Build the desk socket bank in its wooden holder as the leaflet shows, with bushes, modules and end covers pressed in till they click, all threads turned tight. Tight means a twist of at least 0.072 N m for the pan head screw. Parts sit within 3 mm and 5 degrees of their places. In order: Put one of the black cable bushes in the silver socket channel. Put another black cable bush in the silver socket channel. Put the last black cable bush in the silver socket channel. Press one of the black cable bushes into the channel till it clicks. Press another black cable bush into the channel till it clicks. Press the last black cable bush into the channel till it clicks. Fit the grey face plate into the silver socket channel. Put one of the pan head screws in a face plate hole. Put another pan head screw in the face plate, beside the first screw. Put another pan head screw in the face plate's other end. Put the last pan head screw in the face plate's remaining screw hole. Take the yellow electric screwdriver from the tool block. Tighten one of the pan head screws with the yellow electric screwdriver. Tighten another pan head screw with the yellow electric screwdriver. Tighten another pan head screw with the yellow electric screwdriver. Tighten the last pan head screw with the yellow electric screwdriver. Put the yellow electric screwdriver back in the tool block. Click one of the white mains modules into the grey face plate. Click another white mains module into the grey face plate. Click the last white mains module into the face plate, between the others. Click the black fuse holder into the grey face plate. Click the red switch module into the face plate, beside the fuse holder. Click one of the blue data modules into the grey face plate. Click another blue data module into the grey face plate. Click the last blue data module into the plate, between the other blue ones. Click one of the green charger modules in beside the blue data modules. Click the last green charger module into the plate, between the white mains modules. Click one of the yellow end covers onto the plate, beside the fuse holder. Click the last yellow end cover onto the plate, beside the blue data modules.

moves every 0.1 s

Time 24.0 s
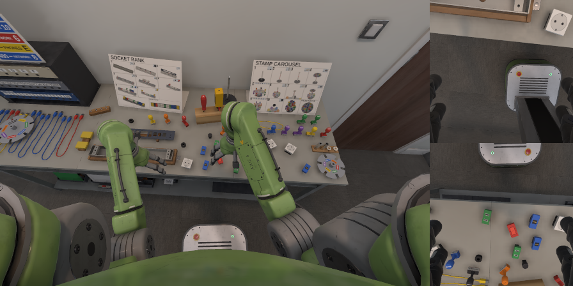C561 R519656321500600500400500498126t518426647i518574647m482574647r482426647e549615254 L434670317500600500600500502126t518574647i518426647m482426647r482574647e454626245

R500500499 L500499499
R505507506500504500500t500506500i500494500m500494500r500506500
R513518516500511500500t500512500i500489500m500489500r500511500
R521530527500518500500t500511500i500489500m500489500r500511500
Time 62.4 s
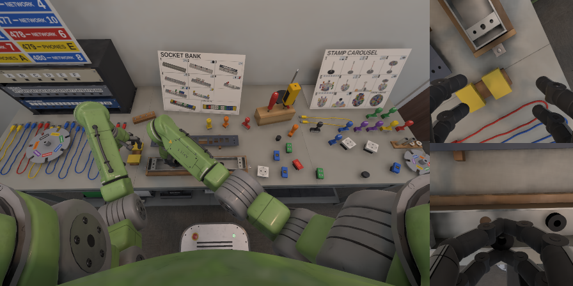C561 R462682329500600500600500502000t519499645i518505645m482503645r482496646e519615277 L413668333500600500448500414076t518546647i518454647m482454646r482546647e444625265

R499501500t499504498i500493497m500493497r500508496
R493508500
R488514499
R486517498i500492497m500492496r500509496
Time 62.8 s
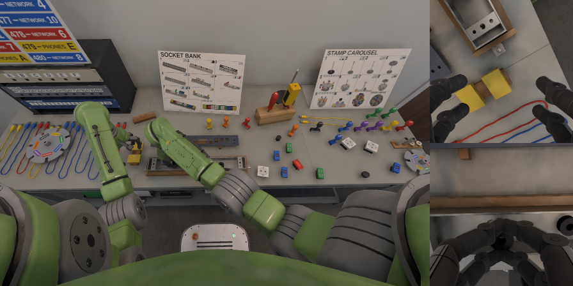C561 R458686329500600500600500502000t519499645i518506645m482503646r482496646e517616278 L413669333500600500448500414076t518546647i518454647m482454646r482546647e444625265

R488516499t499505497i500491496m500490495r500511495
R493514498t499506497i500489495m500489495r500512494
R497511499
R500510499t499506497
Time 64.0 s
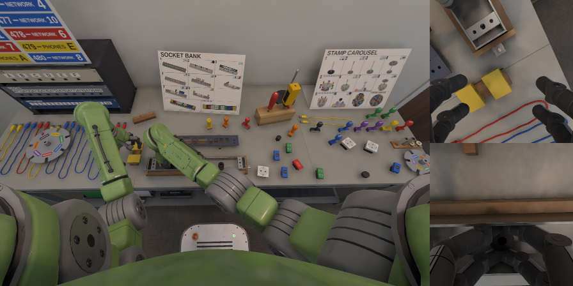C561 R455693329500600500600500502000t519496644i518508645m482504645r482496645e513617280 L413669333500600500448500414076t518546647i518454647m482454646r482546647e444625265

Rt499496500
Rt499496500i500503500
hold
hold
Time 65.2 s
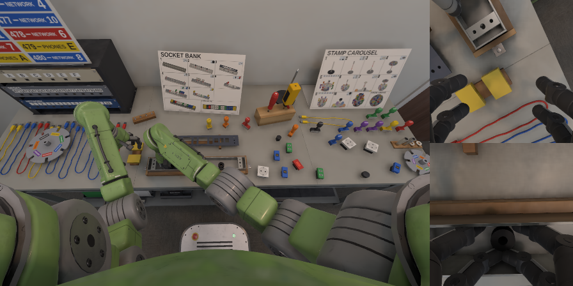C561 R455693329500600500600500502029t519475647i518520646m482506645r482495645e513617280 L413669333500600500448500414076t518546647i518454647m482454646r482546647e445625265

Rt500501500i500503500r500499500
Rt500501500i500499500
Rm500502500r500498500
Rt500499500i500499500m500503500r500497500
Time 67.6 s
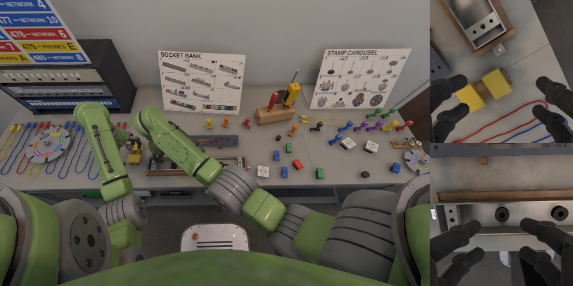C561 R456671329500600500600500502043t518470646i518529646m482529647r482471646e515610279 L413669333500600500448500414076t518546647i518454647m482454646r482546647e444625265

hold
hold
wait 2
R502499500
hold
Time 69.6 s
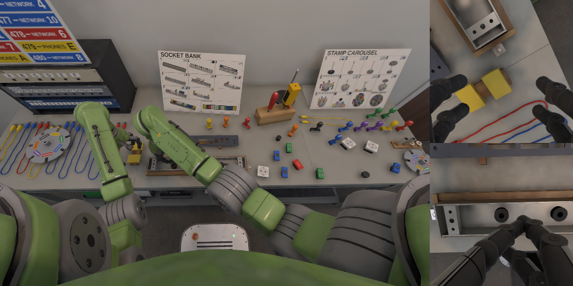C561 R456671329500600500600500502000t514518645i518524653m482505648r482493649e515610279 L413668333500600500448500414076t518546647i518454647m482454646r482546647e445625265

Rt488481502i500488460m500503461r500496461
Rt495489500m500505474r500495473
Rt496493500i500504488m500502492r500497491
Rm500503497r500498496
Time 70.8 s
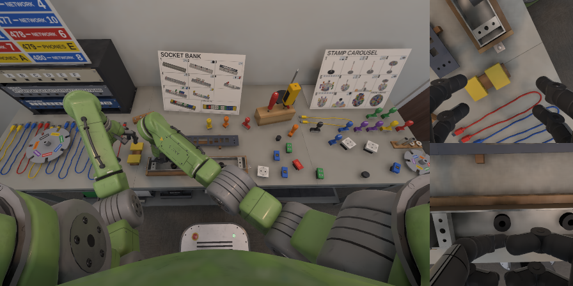C561 R456680330500600500600500502000t500501646i518512608m482511608r482489608e514614279 L413657333500600500448500414076t518546647i518454647m482454646r482546647e444618266

R501499499
hold
hold
hold
L502499499
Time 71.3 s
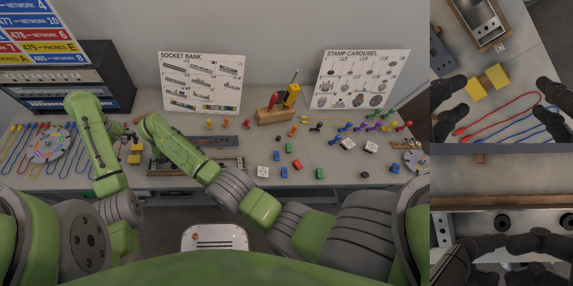C561 R456680330500600500600500502000t500500647i518511608m482511608r482489608e514614279 L413658333500600500448500414076t518546647i518454647m482454646r482546647e444618266

hold
L502498500
hold
L501499499
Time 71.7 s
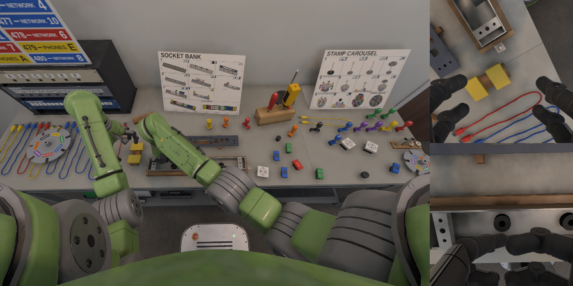C561 R456680330500600500600500502000t500500647i518511608m482511608r482489608e514614279 L413658333500600500448500414076t518546647i518454647m482454646r482546647e444618266

R501501499
R501510499
R501521499
R501525500
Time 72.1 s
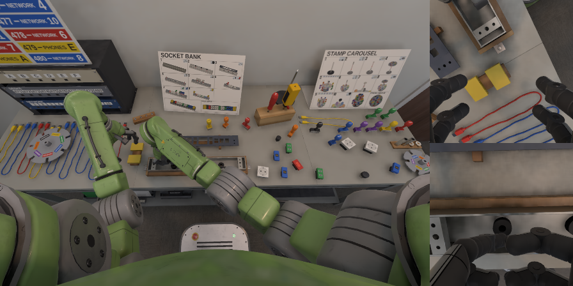C561 R456686330500600500600500502000t500500647i518511608m482511608r482489608e514615280 L413658333500600500448500414076t518546647i518454647m482454646r482546647e444618266

R501523500
R501516500
R502512498
R501509499
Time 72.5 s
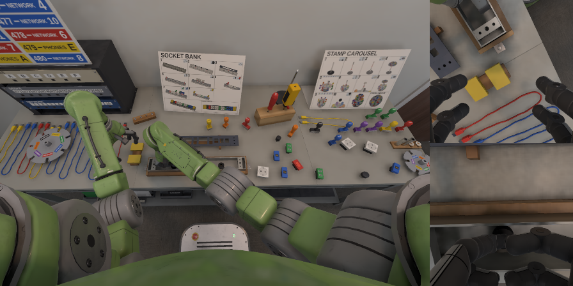C561 R455692330500600500600500502000t500503645i518511608m482511608r482489608e513617280 L413658333500600500448500414076t518546647i518454647m482454646r482546647e444618266

R502511499
R503511499t501495502
Rt500494503
Rt500492504 L501500501
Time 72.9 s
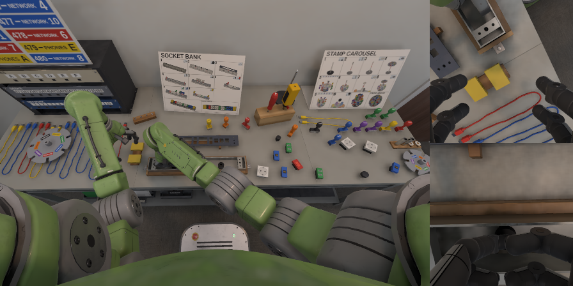C561 R454693331499600501600501502000t500506644i518511608m482511608r482489608e513618281 L413658333500600500448500414076t518546647i518454647m482454646r482546647e444618267

hold
Rt501490505
R504504500t501489505
R505493500t501489506
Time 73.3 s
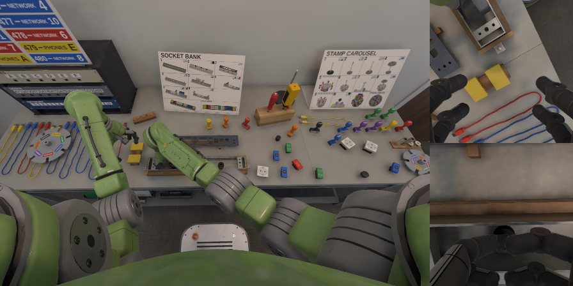C561 R455693331500600500600500502000t500503645i518511608m482511608r482489608e513618281 L413658333500600500448500414076t518546647i518454647m482454646r482546647e444618267

R511485500t501489506
R523481501t500491504
R537487499t499501499
R545493499t499506497
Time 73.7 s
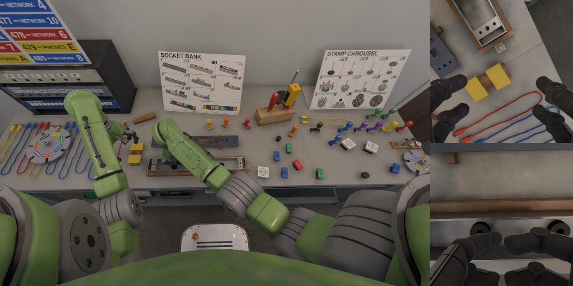C561 R466687330499600501600501502001t500495649i518511608m482511608r482489608e520619277 L414658333500600500448500414076t518546647i518454647m482454646r482546647e445618265

R546498499
R543501500
R535506500
R522512500t500501500
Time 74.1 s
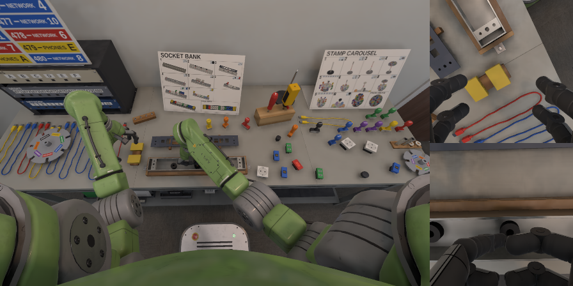C561 R481688331499600500600501502000t500499647i518511608m482511608r482489608e531623272 L413658333500600500448500414076t518546647i518454647m482454646r482546647e444618266

R511515500
R504513500
R502510499
R501510499
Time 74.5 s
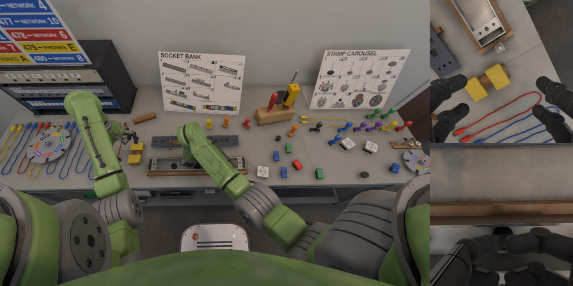C561 R483693331499600501600501502000t500504645i518511608m482511608r482489608e532624272 L413658333500600500448500414076t518546647i518454647m482454646r482546647e444618266

R502511499t501496502
hold
Rt501493503
Rt501491504
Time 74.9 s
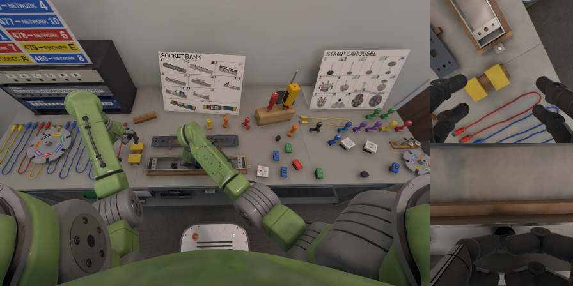C561 R482693332499600501600501502000t500506644i518511608m482511608r482489608e532625272 L413658333500600500448500414076t518546647i518454647m482454646r482546647e444618267

R504509500t501490505
R504504500
R504493500t501489505
R510485500t501489505
R522482501t500491504
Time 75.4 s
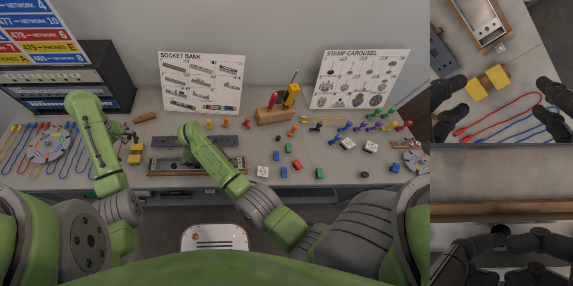C561 R484690331500600500600500502000t501496648i518511608m482511608r482489608e533624270 L413658333500600500448500414076t518546647i518454647m482454646r482546647e444618266

R536487499t499501500
R544493498t499506498
R546498499
R543502500
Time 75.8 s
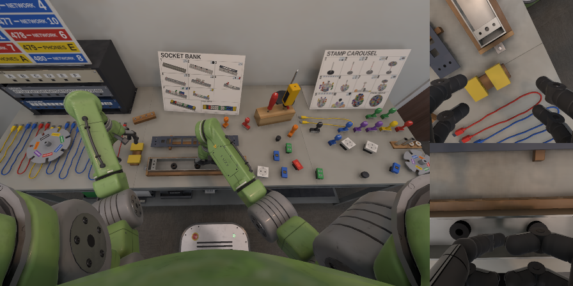C561 R500687331499600500600501502000t500498648i518511608m482511608r482489608e541624265 L413658333500600500448500414076t518546647i518454647m482454646r482546647e444618266

R534506501
R521512500t500501499
R510514500
R504513499
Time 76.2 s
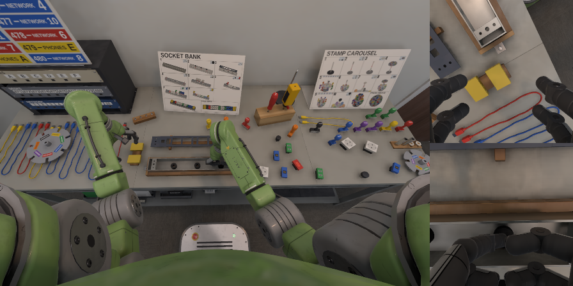C561 R510691331499600500600501502000t500500647i518511608m482511608r482489608e545626262 L413658333500600500448500414076t518546647i518454647m482454646r482546647e444618266

R501510499
R501513497t500498501
R502514497t500497502
R504514497t500496503
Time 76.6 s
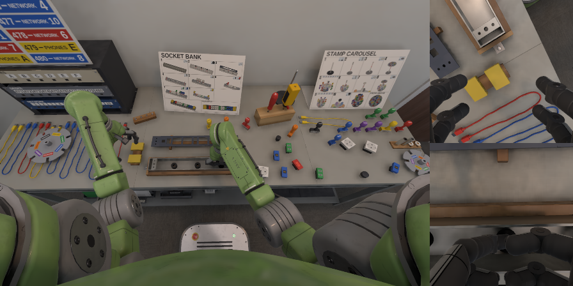C561 R510692333499600501600501502000t500505643i518511608m482511608r482489608e545626264 L413658333500600500448500414076t518546647i518454647m482454646r482546647e444618267

Rt500494504
Rt500493505
Rt500491505
Rt500490506
R505516497t500489506
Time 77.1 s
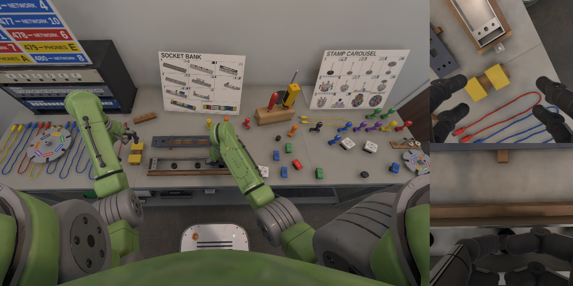C561 R510692333499600502600501502000t500506644i518511608m482511608r482489608e545626263 L414658333500600500448500414076t518546647i518454647m482454646r482546647e444618267

R505517497t500488506
Rt501486507
Rt501485507
Rt501484508
Rt501483508
R506518497t501482508
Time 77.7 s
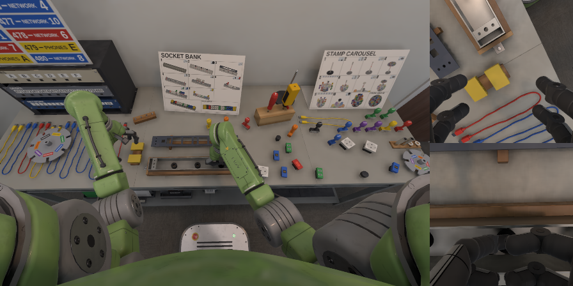C560 R509692333500600502600500502000t500506643i518511608m482511608r482489608e545627264 L414658334500600500448500414076t518546647i518454647m482454646r482546647e444618267

R505520497t501481509
R505521497t501481509
Rt501480509
Rt501478510
Rt501477510
Rt501475510
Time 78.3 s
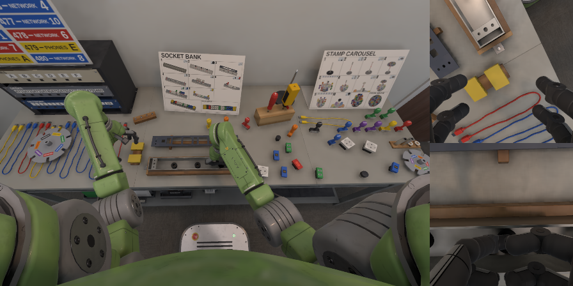C560 R509692334500600502600500502000t500506643i518511608m482511608r482489608e545627264 L413658334500600500448500414076t518546647i518454647m482454646r482546647e444618268

R506518497t501474511
R506512497t501473511
R505506497t502472511
R503501497t502473509
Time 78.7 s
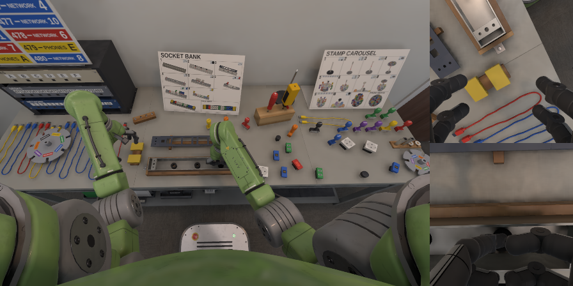C561 R510691333500600501600500502000t500499648i518511608m482511608r482489608e544626263 L413658333500600500448500414076t518546647i518454647m482454646r482546647e444618267

R501492497t502474508
R500477496t501480505
R499469498t499507498
R500480498t498519494
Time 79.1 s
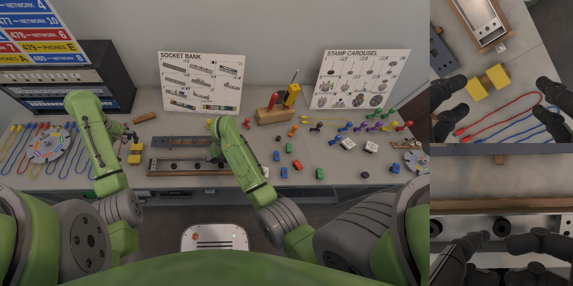C561 R510682331500600501600500502013t501483653i518511608m482511608r482489608e545624261 L413658333500600500448500414076t518546647i518454647m482454646r482546647e444618266

Rt499520493
R501499499t500512495
hold
R500492500t500502499
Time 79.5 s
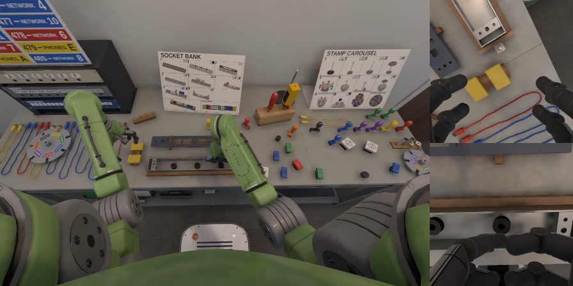C561 R510682331500600500600500502000t500499647i518511608m482511608r482489608e545623262 L413658333500600500448500414076t518546647i518454647m482454646r482546647e444618266

R500476499
R501477499
R501502499
R501520498
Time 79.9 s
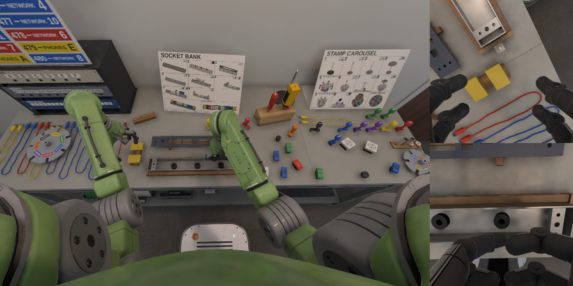C561 R511678331500600500600500502000t500500647i518511608m482511608r482489608e545621262 L413658333500600500448500414076t518546647i518454647m482454646r482546647e444618266

R500516499
hold
hold
hold
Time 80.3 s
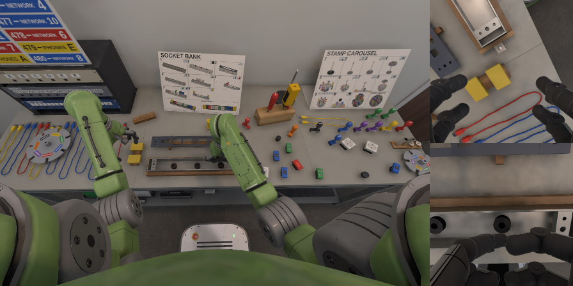C561 R510681331500600500600500502000t500500647i518511608m482511608r482489608e545623262 L413658333500600500448500414076t518546647i518454647m482454646r482546647e444618266

R507509497
R512518496
R510523497
R505520499
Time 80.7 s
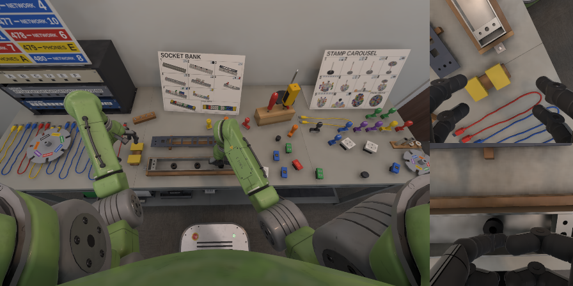C561 R513688330500600500600500502000t500500647i518511608m482511608r482489608e546625260 L413658333500600500448500414076t518546647i518454647m482454646r482546647e444618266

R502513500
R501506499
R500503498
R500502498
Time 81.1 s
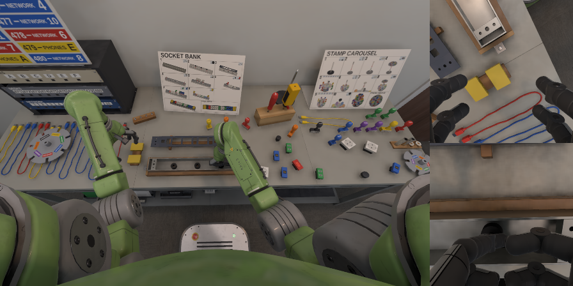C561 R514690330500600500600500502000t500501646i518511608m482511608r482489608e546626260 L413658333500600500448500414076t518546647i518454647m482454646r482546647e444618266

R501503499
R501503499
R500502500
R500501499
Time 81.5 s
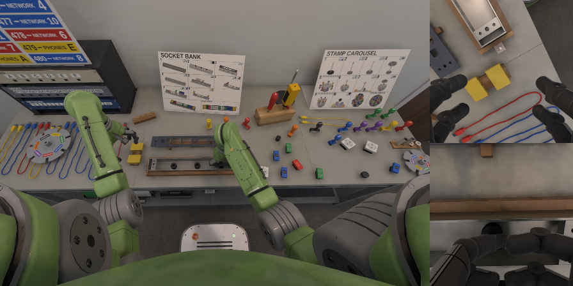C561 R513691331500600500600500502000t500501646i518511608m482511608r482489608e546626260 L413658333500600500448500414076t518546647i518454647m482454646r482546647e444618266

R501500499
R501498499
R501497499t500498501
R500497499
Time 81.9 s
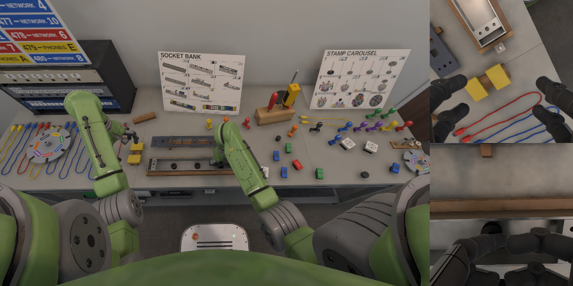C561 R514691330500600500600500502000t500500647i518511608m482511608r482489608e546626260 L413658333500600500448500414076t518546647i518454647m482454646r482546647e444618266

R500495499
R500493500
R495491501
R490491501
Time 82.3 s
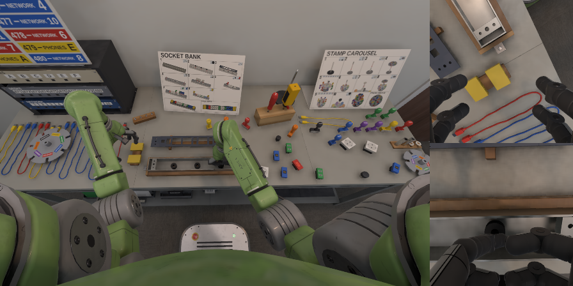C561 R512688331500600500600500502000t500500647i518511608m482511608r482489608e546626261 L413658333500600500448500414076t518546647i518454647m482454646r482546647e444618266

R492494501
R497497500
hold
hold
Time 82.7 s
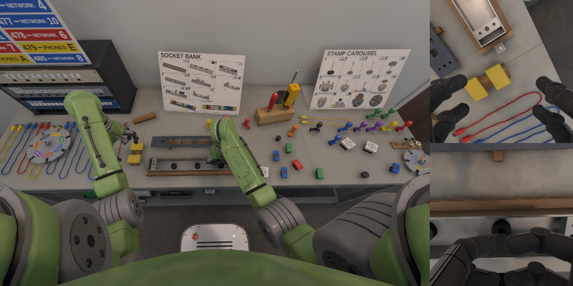C561 R511687331500600500600500502000t500500647i518511608m482511608r482489608e545625262 L413658333500600500448500414076t518546647i518454647m482454646r482546647e444618266

R501508499
R500516499
R500517499
R500512500
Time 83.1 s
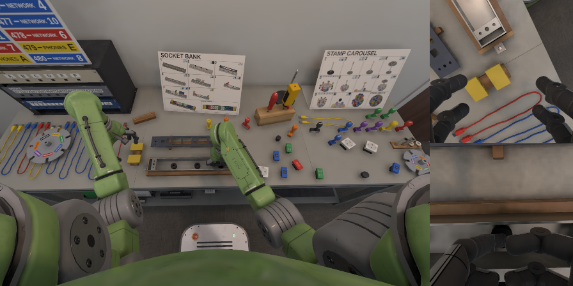C561 R510692331500600500600500502000t500501646i518511608m482511608r482489608e545627262 L413658333500600500448500414076t518546647i518454647m482454646r482546647e444618266

R501510499
R502512499
hold
hold
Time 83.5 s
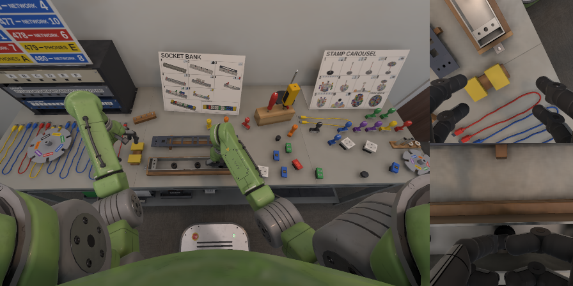C561 R510693332499600501600501502000t500504644i518511608m482511608r482489608e545627263 L413658334500600500448500414076t518546647i518454647m482454646r482546647e444618267

R504510500t500494503
Rt501493504
R504508500t501492504
R504497500t501491505
R504484500t501491505
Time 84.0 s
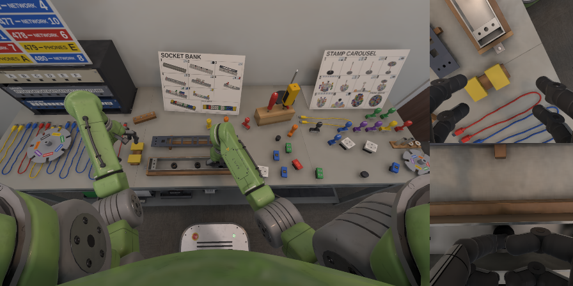C561 R510692332500600500600500502000t500502646i518511608m482511608r482489608e545627263 L413658333500600500448500414076t518546647i518454647m482454646r482546647e444618267

R502470500t500492504
R500460499t499500500
R500458497t499504498
R500460498
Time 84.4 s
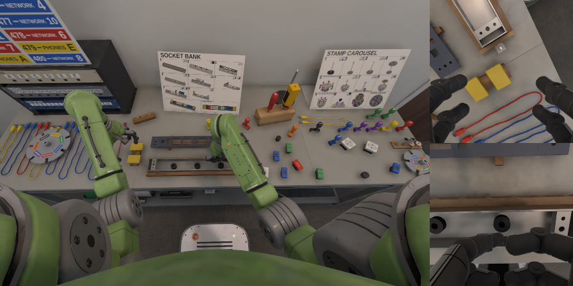C561 R510678331500600501600500502000t500497649i518511608m482511608r482489608e545622261 L413658333500600500448500414076t518546647i518454647m482454646r482546647e444618266

R501475499t500503498
hold
hold
hold
